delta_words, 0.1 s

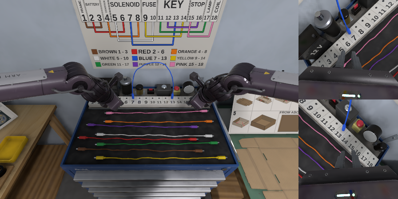R 192 497 471, -21 83 52, 67 -27 69, 18. L -140 497 468, 21 83 52, 67 27 -69, 18. Base. Head 0 46. Camera 583, 0 72 70, 100 0 0

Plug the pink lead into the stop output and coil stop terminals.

R right 19 down 3 near 1 tipnear 5 ccw 5 tipright 6 L left 12 down 2 near 2 tipnear 5 cw 5 tipleft 7 B500500500
